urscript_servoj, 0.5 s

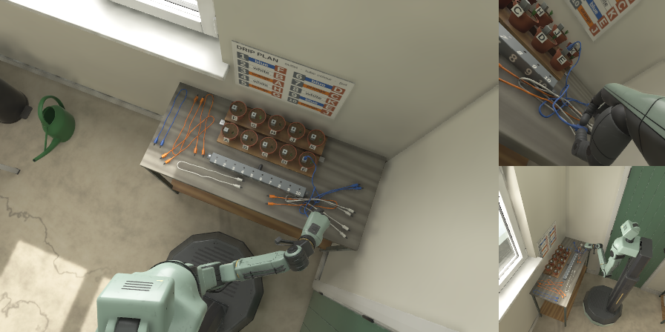R joints 55 1 118 30 -74 -51, 457 -347 58, 23 -27 -94, 96 -7 25, 0, tips 22 42 129, 25 69 131, 8 54 76, -13 52 67. Torso joints 566. Base. Camera 231 -148 1519, 22 10 -97, 38 -92 0
servoj([0.9673, 0.0129, 2.0653, 0.5257, -1.2961, -0.8823])
rq_move(254)
set_thumb([0.022, 0.042, 0.129])
set_index([0.025, 0.069, 0.131])
set_middle([0.008, 0.054, 0.076])
set_ring([-0.013, 0.052, 0.067])
set_torso([0.566])
set_base([0.000, 0.000, 0.0000])

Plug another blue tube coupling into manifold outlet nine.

servoj([1.0082, 0.1032, 1.9562, 0.6161, -1.4514, -1.2629])
rq_move(255)
set_thumb([0.023, 0.051, 0.125])
set_index([0.026, 0.059, 0.126])
set_ring([-0.013, 0.051, 0.068])
set_base([0.000, 0.000, -0.0002])
